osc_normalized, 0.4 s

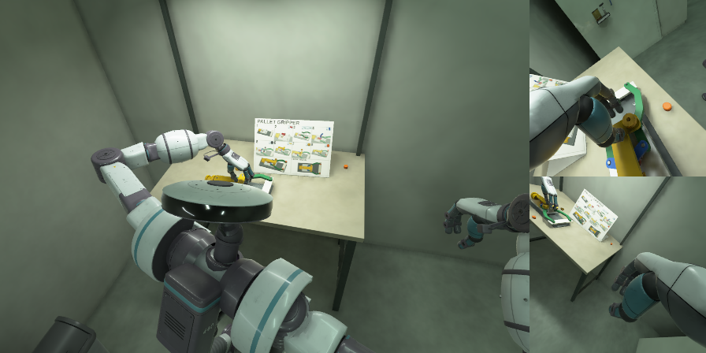R 530 -501 383, 0 1 -100, 81 59 0, 28, tips 22 33 153, 34 82 155, 9 82 154. L 598 387 101, 0 0 -100, -35 94 1, 32, tips 18 -32 152, 34 -85 155, 9 -85 154. Base. Camera -159 -376 1075, 58 46 -67, 58 -81 -6

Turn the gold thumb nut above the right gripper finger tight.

[0.000, 0.000, 0.000, 0.000, 0.000, 0.000, 0.52, 0.000, 0.000, 0.000, 0.000, 0.000, 0.000, 0.000, 0.000, 0.000, -0.092, 0.090, 0.002, 0.000, 0.000, 0.000, 0.44, 0.019, 0.025, 0.009, 0.000, 0.000, 0.000, 0.000, 0.000, 0.000, 0.001, -0.002, 0.000]
